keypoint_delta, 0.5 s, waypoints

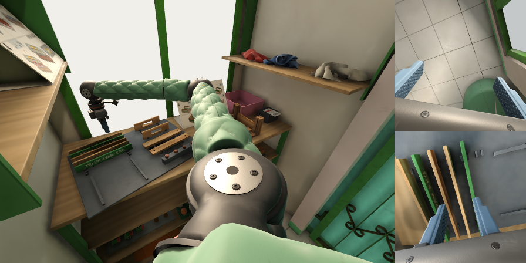R -481 478 725, 1 100 0, 66 -1 -75, 40. L -524 610 -407, -11 98 -14, 7 15 99, 110. Base. Head -72 34. Camera 660, 0 56 83, 100 -1 0

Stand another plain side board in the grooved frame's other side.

R454536475499501500500501501 L500499500502501500499501500 B500500501
